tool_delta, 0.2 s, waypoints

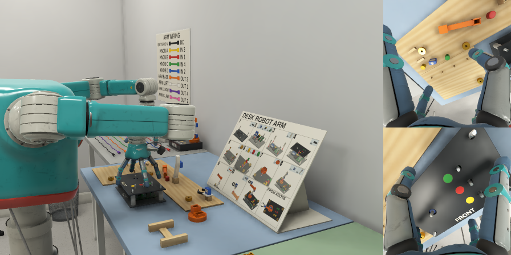R -180 397 1161, 1 100 0, -91 1 -42, 126, tips 0 -71 123, 90 0 114, 0 70 123, -88 0 115. L -176 319 1408, 0 100 1, 62 1 -78, 88, tips 0 54 124, 96 0 109, 0 -48 123, -96 0 109. Base. Camera 450, 0 19 98, 100 1 0

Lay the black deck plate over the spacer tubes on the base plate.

R514493481500500493500t500500500i506500495m500500500r493500494 L507493508500500503483t500492500i499500500m500512500r500500500 B500500500
